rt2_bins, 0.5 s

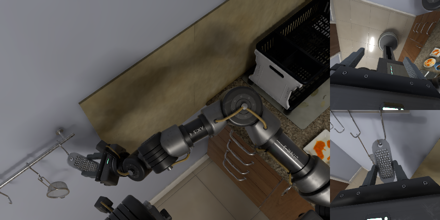R 631 172 459, 66 54 -52, 63 -77 0, 44. L 320 167 632, 0 0 -100, 0 -100 0, 110. Camera 184 149 1407, 41 -25 -88, -63 -77 -7

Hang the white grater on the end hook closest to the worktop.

0 139 137 117 170 77 97 175 128 128 128 128 128 128 0
